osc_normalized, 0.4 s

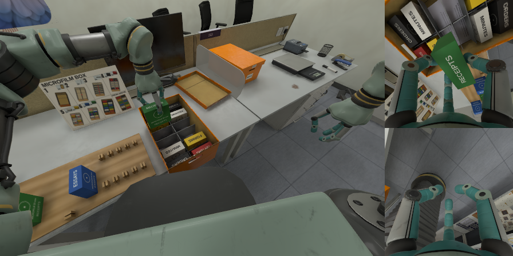R 291 -545 230, -2 1 -100, -86 -50 1, 28, tips 0 -22 147, 19 11 147, -19 11 147. L 523 66 259, -2 0 -100, -93 -37 2, 45, tips 0 40 147, 23 -14 145, -21 -14 145. Base. Head -10 52. Camera 99 -16 625, 60 -10 -79, -17 -98 0

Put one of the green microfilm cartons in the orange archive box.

[0.000, 0.000, 0.000, 0.000, 0.000, 0.000, 0.60, 0.000, 0.000, 0.000, 0.000, 0.000, 0.000, 0.000, 0.000, 0.000, 0.005, 0.001, -0.452, 0.000, 0.000, 0.000, 0.58, 0.000, 0.000, 0.000, 0.000, 0.000, 0.000, 0.000, 0.000, 0.000, 0.000, 0.000, 0.000, 0.000, 0.000]
